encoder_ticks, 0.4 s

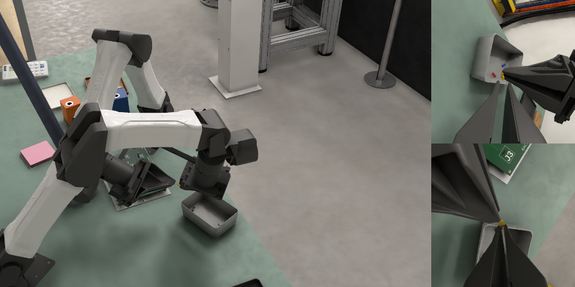R joints 47 40 64 76 67 39, 273 58 84, -28 26 -92, -9 95 30, 5. L joints 81 24 103 67 145 -4, 242 48 93, 79 26 -55, 60 -17 78, 10. Camera 720 -691 916, -34 70 -63, 90 44 0
2578,2504,2780,2911,2815,2490,5,2973,2326,3214,2813,3702,2008,10

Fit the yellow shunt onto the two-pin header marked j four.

2578,2504,2780,2911,2805,2469,2,2963,2326,3214,2813,3698,2034,10
